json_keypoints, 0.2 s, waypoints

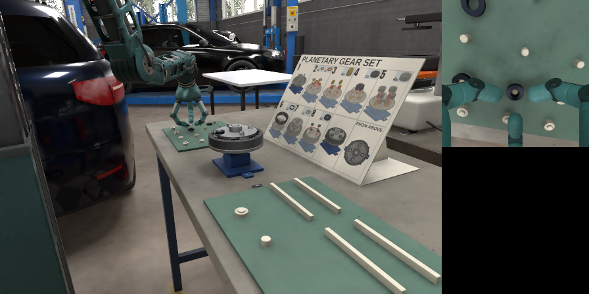R 414 316 26, 0 0 -100, -45 -89 0, 34, tips 0 -25 136, 22 12 137, -22 13 136. Base. Camera -18 -715 318, 45 83 -32, 87 -49 -5
{"arm": {"points": [413.7, 315.7, 146.2, 426.1, 339.6, 26.1, 401.8, 291.5, 26.2], "thumb": [0.0, -25.3, 136.1], "index": [21.5, 12.4, 136.7], "middle": [-22.1, 12.7, 136.1]}, "base": [0.0, 0.0, 0.000]}

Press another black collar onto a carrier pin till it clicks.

{"arm": {"points": [413.5, 315.5, 127.7, 426.1, 339.5, 7.8, 401.8, 291.5, 7.7], "thumb": [0.0, -24.8, 136.1], "index": [21.2, 12.3, 136.3], "middle": [-21.5, 12.2, 136.5]}, "base": [-0.1, 0.0, 0.000]}
